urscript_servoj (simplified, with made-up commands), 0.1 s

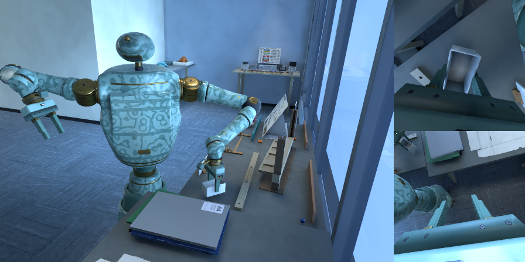R joints 58 111 -38 135 144 -77 -7, 326 -332 382, 25 40 -88, 84 -54 -1, 56. L joints 73 69 -107 125 79 -77 9, 317 305 65, -1 1 -100, -98 -21 0, 53. Torso joints 318. Base. Camera 1350 -39 744, -91 23 -35, 24 97 2
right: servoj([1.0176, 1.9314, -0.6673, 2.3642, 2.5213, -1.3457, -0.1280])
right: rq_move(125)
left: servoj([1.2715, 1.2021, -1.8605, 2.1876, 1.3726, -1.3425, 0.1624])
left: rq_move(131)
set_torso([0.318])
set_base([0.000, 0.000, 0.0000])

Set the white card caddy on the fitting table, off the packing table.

left: servoj([1.2680, 1.1999, -1.8604, 2.1833, 1.3692, -1.3392, 0.1615])
left: rq_move(154)
